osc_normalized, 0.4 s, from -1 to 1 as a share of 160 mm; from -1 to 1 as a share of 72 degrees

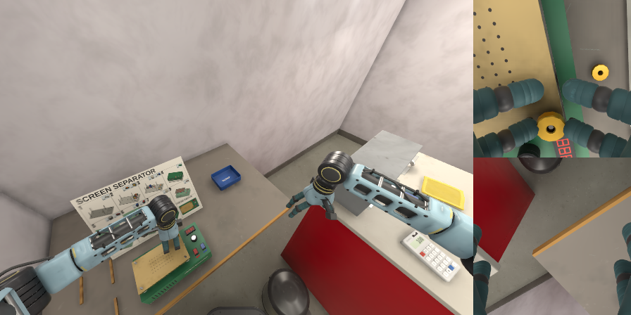R 418 -258 255, 0 0 -100, 0 100 0, 112, tips 19 -66 131, 19 66 131, -19 66 131, -19 -66 131. L 376 263 97, -6 14 -99, 92 40 0, 12, tips 18 14 108, 19 -13 107, -19 -18 109, -19 17 109. Base. Head 0 43. Camera 136 -2 776, 73 0 -68, 0 -100 0

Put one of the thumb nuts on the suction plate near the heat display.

[0.000, 0.000, 0.000, 0.000, 0.000, 0.000, -1.00, 0.000, 0.000, 0.000, 0.000, 0.000, 0.000, 0.000, 0.000, 0.000, 0.000, 0.000, 0.000, 0.055, 0.008, 0.000, 0.002, -0.004, -0.319, 0.80, 0.000, 0.000, 0.000, 0.000, 0.000, 0.000, 0.000, 0.000, 0.000, 0.000, 0.000, 0.000, 0.000, 0.000, 0.000, 0.000, 0.000]
